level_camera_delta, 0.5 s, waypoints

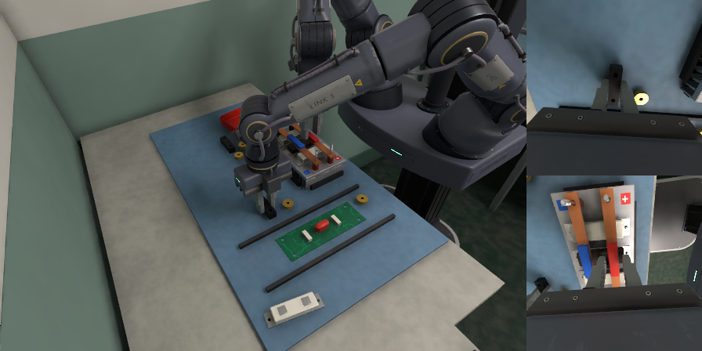R 91 462 653, 0 100 1, 87 0 50, 26. L -27 524 468, -1 100 0, 87 0 50, 17. Base. Camera 551, -4 68 73, 100 6 0

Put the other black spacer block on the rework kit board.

R500507500500500500500 L500501500500500500515 B500500500
